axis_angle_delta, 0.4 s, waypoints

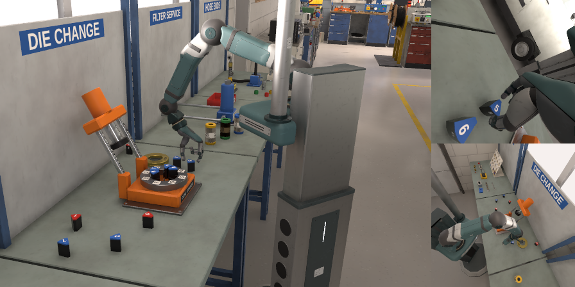R 366 264 55, -13 18 -97, -52 -85 -9, 28, tips 15 17 124, 15 77 125, 6 44 74. Base. Camera -1109 1047 754, 80 -49 -35, -51 -86 3

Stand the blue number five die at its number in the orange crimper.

position: 0.0 0.0 -1.1; rotation: 0.67 -0.73 -0.14 0.2; gripper: 1.9; thumb: 0.1 0.5 0.0; index: 0.1 -0.5 0.0; middle: 0.0 0.0 0.0
base: 0.0 0.0 0.0
